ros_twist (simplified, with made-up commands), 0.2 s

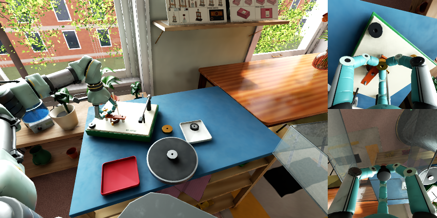R 398 -332 302, 0 0 -100, 0 100 0, 15, tips 0 -13 144, 14 10 144, -13 10 145. L 473 510 78, 0 0 -100, 15 99 0, 20, tips 0 17 132, 16 -8 132, -16 -9 132. Base. Head 24 38. Camera 104 35 533, 72 32 -62, 41 -91 0

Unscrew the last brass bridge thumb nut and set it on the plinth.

right_twist: {linear: {x: 0.000, y: 0.000, z: 0.000}, angular: {x: 0.00, y: 0.00, z: 0.00}}
right_gripper: {position: 0.042}
right_thumb: {thumb_x: 0.000, thumb_y: 0.000, thumb_z: 0.000}
right_index: {index_x: 0.000, index_y: 0.000, index_z: 0.000}
right_middle: {middle_x: 0.000, middle_y: 0.000, middle_z: 0.000}
left_twist: {linear: {x: 0.000, y: 0.000, z: 0.000}, angular: {x: 0.00, y: 0.00, z: 0.00}}
left_gripper: {position: 0.005}
left_thumb: {thumb_x: 0.000, thumb_y: 0.031, thumb_z: 0.027}
left_index: {index_x: 0.045, index_y: -0.025, index_z: 0.040}
left_middle: {middle_x: -0.048, middle_y: -0.025, middle_z: 0.045}
cmd_vel: {linear: {x: 0.000, y: 0.000}, angular: {z: 0.00}}
head: {pan: 0.00, tilt: 0.00}
